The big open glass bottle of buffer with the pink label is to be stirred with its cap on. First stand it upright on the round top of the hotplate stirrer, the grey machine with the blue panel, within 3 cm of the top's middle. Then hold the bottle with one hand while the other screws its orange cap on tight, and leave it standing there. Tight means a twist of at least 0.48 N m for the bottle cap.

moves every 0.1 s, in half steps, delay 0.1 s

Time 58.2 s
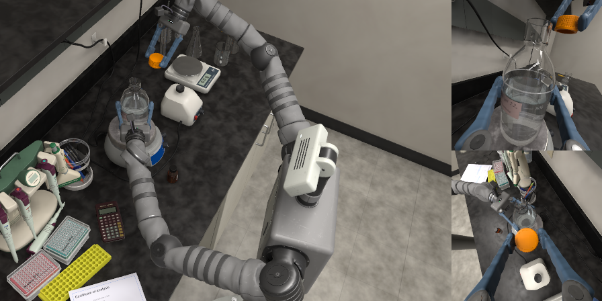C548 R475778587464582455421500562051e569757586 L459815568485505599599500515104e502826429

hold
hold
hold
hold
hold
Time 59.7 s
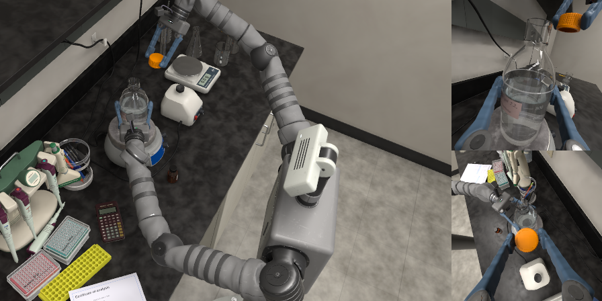C548 R475778587464582455422500562051e569757586 L458816569485505599599500515104e502827430

L502510499
L502512499
L500496500
hold
hold
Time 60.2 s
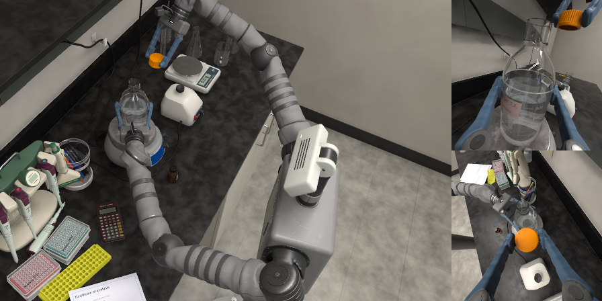C548 R475778587464582455422500562051e569757586 L458817569485505599599500515104e503827430

hold
hold
hold
L500496500500500500500
hold
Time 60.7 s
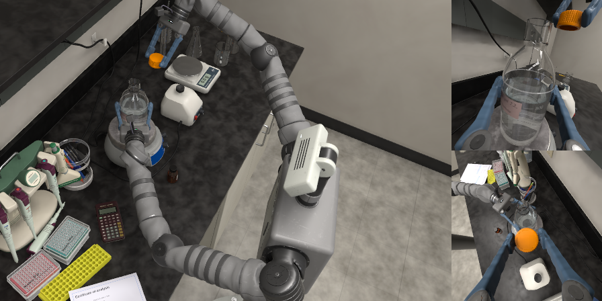C548 R475778587464582455422500562051e569757586 L458817569485505599599500515104e503827430

hold
hold
hold
R496500495 L500500500500500500512
R493500489
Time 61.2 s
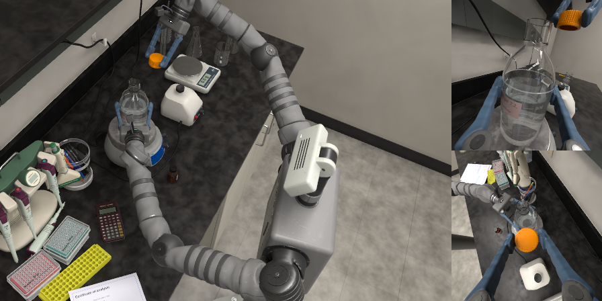C548 R475778587464582455422500562051e569757586 L458817569485505599599500515104e503827430

R483502478
R477504469
R471506462
R470506460
R474504468
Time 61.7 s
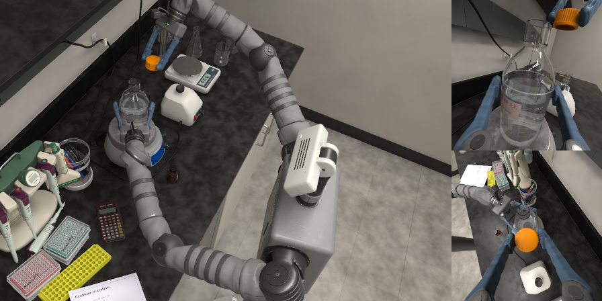C548 R471778583464582455422500562051e567757585 L458816569485505599599500515116e503827430

R481502476
hold
hold
hold
hold
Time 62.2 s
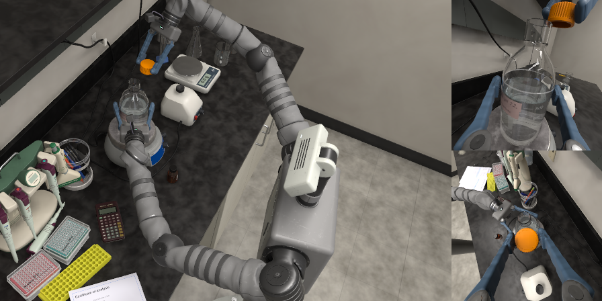C548 R468779578464582455422500562051e565757584 L458817569485505599599500515116e503827430

hold
hold
hold
L500502500
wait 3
R494502493 L500500500500498500469
R489502484
R479504470
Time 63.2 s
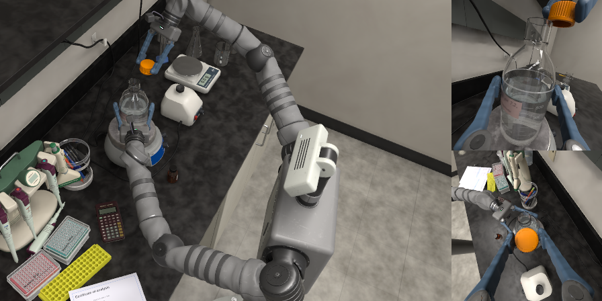C548 R468779578464582455422500562051e565757584 L458817569485505599599500515116e503828430

R469504457
R461506449
R457508443
R463510450
R470512459
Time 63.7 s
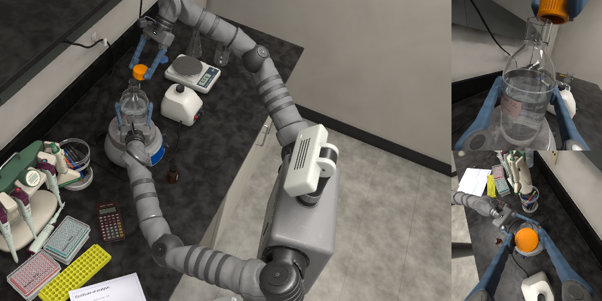C548 R462780570464582455422500562051e561757582 L458817569484505599599500516104e503827430

R480510474
R488508485
hold
hold
hold
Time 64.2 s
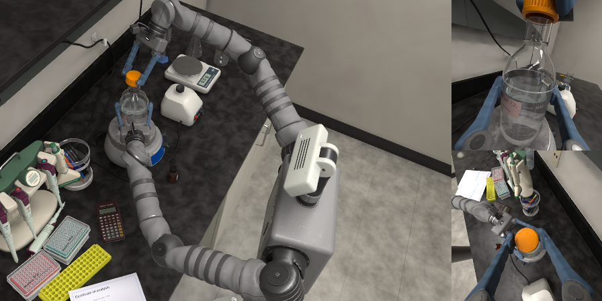C548 R458782565464582455422500562051e558758580 L458817569484505599599500516104e503828430

hold
R500502500
R500506500
R500510500
R500512500
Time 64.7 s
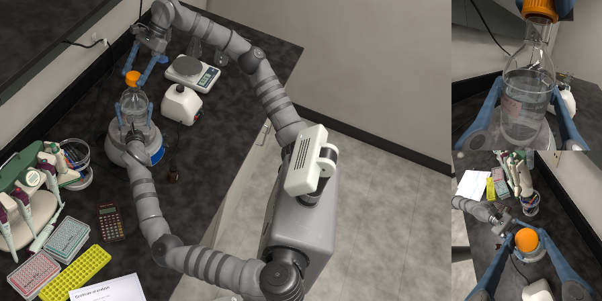C548 R457782564464582455422500562051e558758581 L458817569484505599599500516104e503827430

R500514500
R502516499
R502516499
R500516500 L500500500500500500500
R500516500
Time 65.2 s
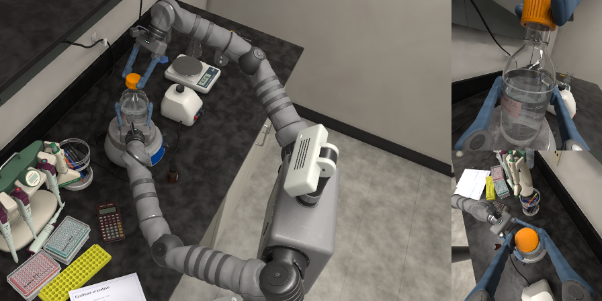C548 R458785564464582455422500562051e559760582 L458817569484505599599500516104e503827430

R500516500
R500516500
R500514500
R500498500 L500500500
hold
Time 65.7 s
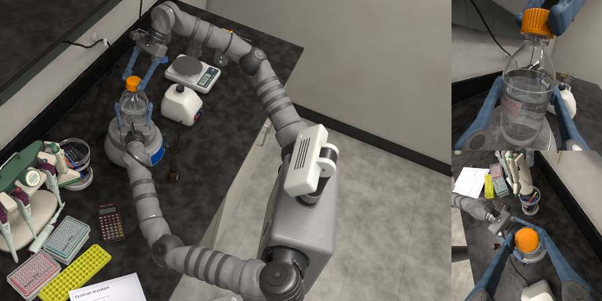C548 R458787564464582456422499562051e559761583 L458817568484505599599500516104e503828430

hold
R500498500
hold
hold
R500498500500508500500
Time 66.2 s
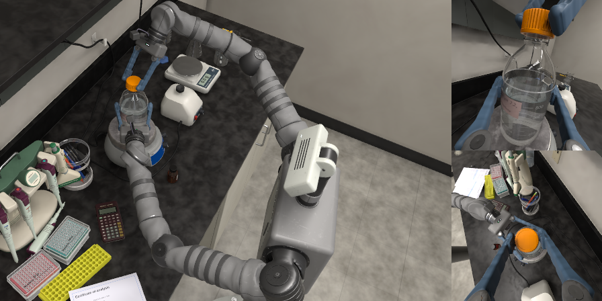C548 R458787564464582455422499562051e559761583 L458817568484505599599500516104e503827430

R498498501500516500500
R498498501498532501500
R497498503498548501500
R497498503498566501500
R497498505498578501500
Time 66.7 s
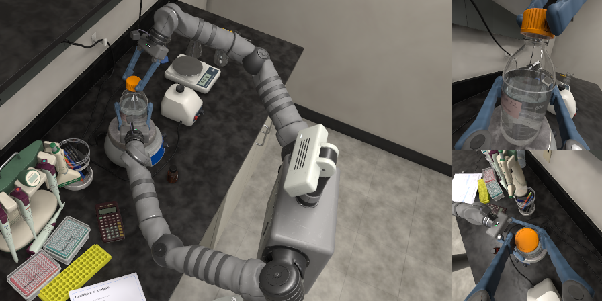C548 R457787565458582461431499573051e563762586 L458817568485505599599500515104e503828430

R497498505498584501500
R497498505498586501500
R497498505498588501500
R500498506498588501500
R500498506498588501500
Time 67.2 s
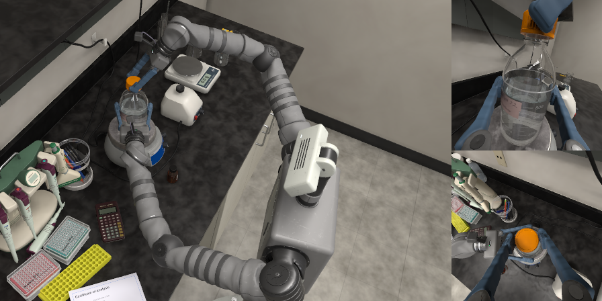C548 R457787566444582490481499598051e571760589 L458817568484504599599500516104e503828430

R500498506498588501500
R502500506498588501500e467448455
R502500506498588501500
R502500506498588501500
R504500505498590501500
